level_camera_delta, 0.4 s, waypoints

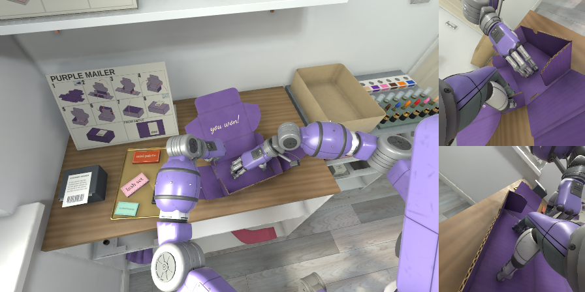R 113 733 390, -5 100 8, -97 -3 -26, 96, tips 15 -13 122, 21 105 124, 5 105 125, -12 107 122. L -26 688 423, -13 95 27, -92 -2 -38, 0, tips 12 -39 124, 21 -51 126, 5 -51 124, -12 -51 122. Base. Camera 1548, 0 82 57, 100 0 0

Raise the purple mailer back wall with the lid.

R502519500500500492500t501501501i500501500m498506502r500500500 L508512486500499499501t505469485i498519491m500506497r500503499 B501500500
